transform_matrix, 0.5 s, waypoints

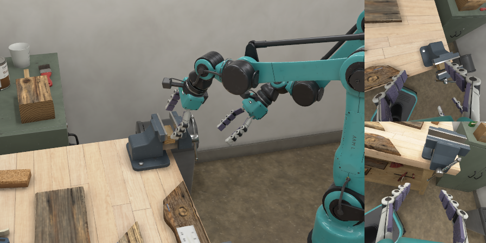R 511 -90 79, 52 52 -68, 71 -71 0, 80. L 591 134 216, 50 -4 -87, 60 -71 37, 99. Camera -106 1268 1015, 43 -74 -51, -86 -51 0
right matrix: 0.484 0.705 0.518 0.511 0.481 -0.709 0.516 -0.090 0.731 0.000 -0.682 0.079; gripper: 0.080
left matrix: 0.627 0.601 0.496 0.591 0.706 -0.707 -0.035 0.134 0.330 0.373 -0.867 0.216; gripper: 0.099

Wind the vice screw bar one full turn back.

done
